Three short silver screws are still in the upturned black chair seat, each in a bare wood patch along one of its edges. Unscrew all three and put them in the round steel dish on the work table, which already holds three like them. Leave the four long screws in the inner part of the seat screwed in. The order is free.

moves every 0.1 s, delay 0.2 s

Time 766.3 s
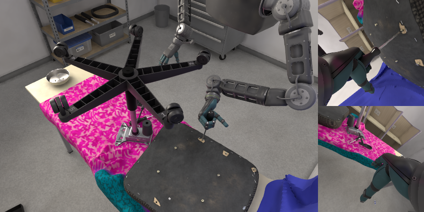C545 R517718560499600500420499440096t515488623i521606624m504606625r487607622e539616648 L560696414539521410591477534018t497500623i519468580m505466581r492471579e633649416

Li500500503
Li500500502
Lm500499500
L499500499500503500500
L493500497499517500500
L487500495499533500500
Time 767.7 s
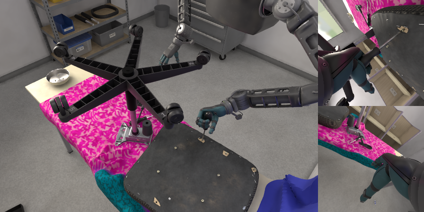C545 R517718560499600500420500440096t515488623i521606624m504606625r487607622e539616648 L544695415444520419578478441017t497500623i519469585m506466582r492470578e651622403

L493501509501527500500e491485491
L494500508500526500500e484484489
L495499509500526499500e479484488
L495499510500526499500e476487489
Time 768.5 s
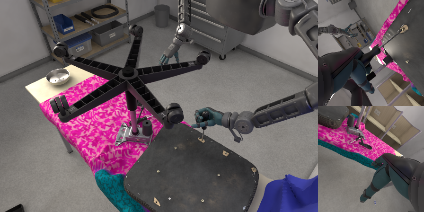C545 R517718560499600500420499440096t515488623i521606624m504606625r487607622e539616648 L537696427402520491504477403017t497500623i519469585m506466582r492470578e640608395

Le493498499
hold
hold
Li500500496m500500494r500500495
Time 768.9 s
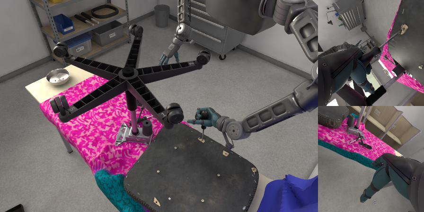C545 R517718560499600500420499440096t515488623i521606624m504606625r487607622e539616648 L537696432404521519476477406017t497500623i519469585m506466582r492470578e629604392

Lm500502492r500502492
Li500500496m500502492r500502492
Li500500496m500500494r500501493
Lm500499496r499501493
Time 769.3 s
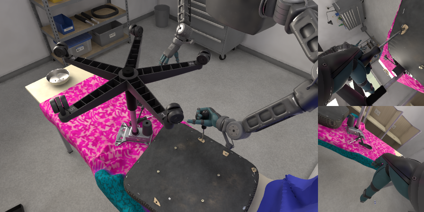C545 R517718560499600500420500440096t515488623i521606624m504606625r487607622e539616648 L537696432404521519476477406017t497500623i519469582m506467578r492470574e629604392

Li500499497m500499497r499500493
Li500499497m500499496r499500494
hold
L499499499500500500500i500499497m499499497
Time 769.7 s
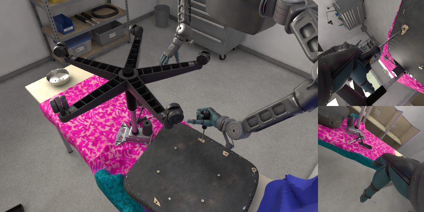C545 R517718560499600500420500440096t515488623i521606624m504606625r487607622e539616648 L537696432404521519476477406017t497500623i519469578m506467572r491472568e629604392

Li500498497
hold
hold
hold
hold
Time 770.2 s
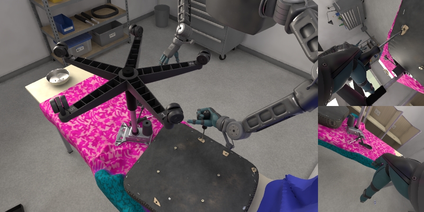C545 R517718560499600500420500440096t515488623i521606624m504606625r487607622e539616648 L537696432404521519476477406019t497500623i519466573m505467571r491472567e629604392

L498499500
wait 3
L499499493500485500500
L499499487500471501500
L503500486500468500500
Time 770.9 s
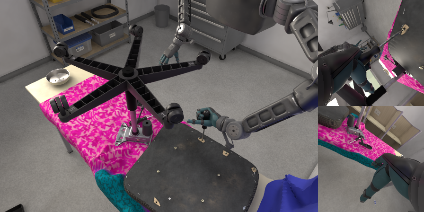C545 R517718560499600500420500440096t515488623i521606624m504606625r487607622e539616648 L537696432404521519476477406019t497500623i519466573m505467571r491472567e629604392

L504500486499471500500
L504500488499472500500
L505500490500473500500
L505500490500475500500e518515511
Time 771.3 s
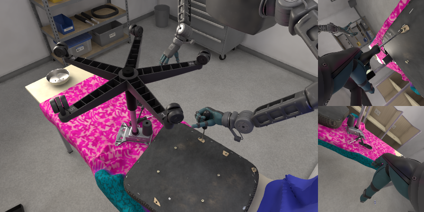C545 R517718560499600500420500440096t515488623i521606624m504606625r487607622e539616648 L537696425405520478517478404019t497500623i519466573m505467571r491472567e643609396

L506500489499473501500e515517511
L509500489499470501500e507518509
L511500489499467500500
L512501490499464500500
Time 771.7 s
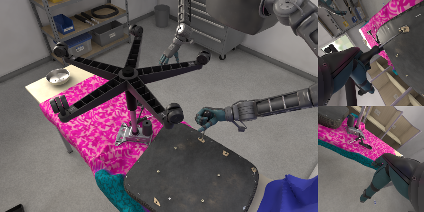C545 R517718560499600500420500440096t515488623i521606624m504606625r487607622e539616648 L540695419420520444552478418019t497500623i519466573m505467571r490472567e651616401

L514501492499463500500
L515501494499463500500
L516501495499462500500
L516501498499462500500
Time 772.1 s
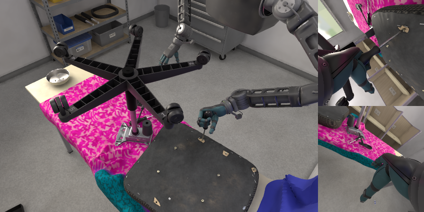C545 R517718560499600500420500440096t515488623i521606624m504606625r487607622e539616649 L546695414457521412586478453019t497500623i519466573m505467571r490472567e649625404

L516500501499463500500
L516500503499463500500e471536522
L514500504499467500500e472530521
L507500503498480500500
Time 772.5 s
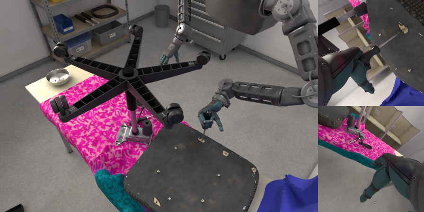C545 R517718560499600500420500440096t515488623i521606624m504606625r487607622e539616649 L555695412509522403597478504019t497500623i519466573m505467571r490472567e640641411

hold
hold
hold
Li500501504m500500506r500500506
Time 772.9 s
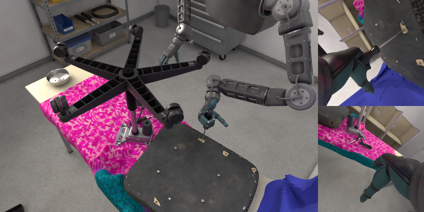C545 R517718560499600500420499440096t515488623i521606624m504606625r487607622e539616648 L560696414539521410591478534019t497500623i519466573m505467571r490472567e633648416

Lm500498508r500499508
Li500501504m501498508r500499508
Li500501503m500499506r500498508
L500500500500500500500i500501503m500502503r500500505
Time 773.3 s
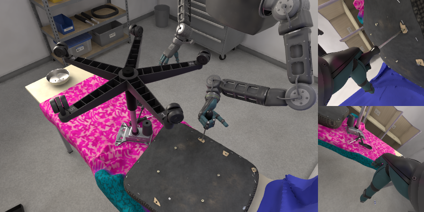C545 R517718560499600500420499440096t515488623i521606624m504606625r487607622e539616648 L560696414539521410591478534018t497500623i519467576m505467576r490472571e633649416

Li500501503m500502502
Li500501503r501500500
Li500501503
Li500501503r500499499
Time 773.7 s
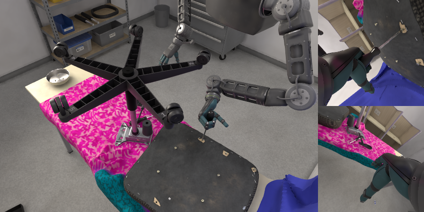C545 R517718560499600500420499440096t515488623i521606624m504606625r487607622e539616648 L560696413539521410591477534018t497500623i519468580m505467582r490471579e633649416

Li500500503r500499499
Li500500502
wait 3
Lm501499500
hold
hold
L493500498500517500500
L486501496500534500500
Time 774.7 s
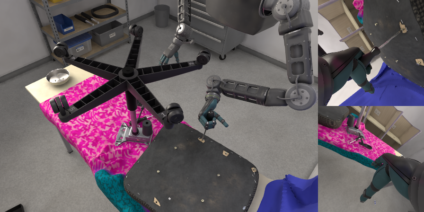C545 R517718560499600500420500440096t515488623i521606624m504606625r487607622e539616648 L560696413539520410591478534017t497500623i519469585m506467582r491470577e633649416

L485500496500542500500
L483500499500543500500
L482500502500543500500
L482500505500543499500
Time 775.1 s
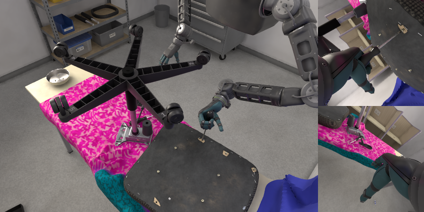C545 R517718560499600500420500440096t515488623i521606624m504606625r487607622e539616648 L554696412501520402597478497018t497500623i519469585m506466582r491470577e641639409

L484499508500543499500e516461487
L486499510501542500500
L489500509501536499500
L493501509500530499500e498482492
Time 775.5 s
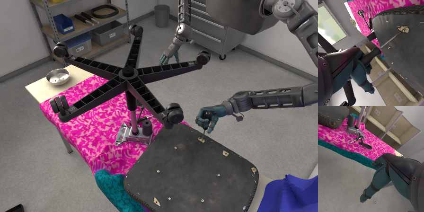C545 R517718560499600500420500440096t515488623i521606624m504606625r487607622e539616648 L543695416438519424573478435018t497500623i519469585m506466582r491470577e650622403

L493500509500527499500e490484490
L494500508500526499500e484484489
L496500509500525500500e479486489
L496500510500526500500e475487489
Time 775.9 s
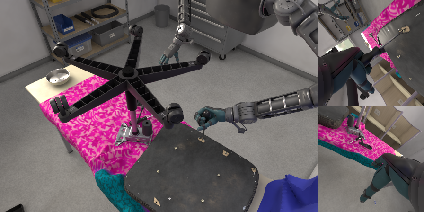C545 R517718560499600500420499440096t515488623i521606624m504606625r487607622e539616649 L539695422411520458538478410018t497500623i519469585m506466582r491470577e650614399

L496500513500530500500e468486488
L497499516500536500500
L499499514500532499500
L500500507500517499500
